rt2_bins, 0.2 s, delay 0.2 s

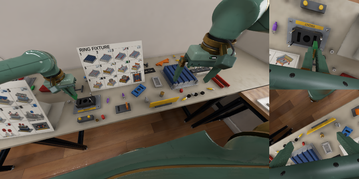R 312 -294 297, 0 0 -100, 29 96 0, 110. L 489 246 138, -1 -1 -100, 1 100 -1, 9. Base. Camera 127 -19 550, 59 -15 -80, -25 -97 0

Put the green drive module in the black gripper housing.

0 128 128 128 128 128 128 0 128 128 116 128 128 128 255 128 128 128
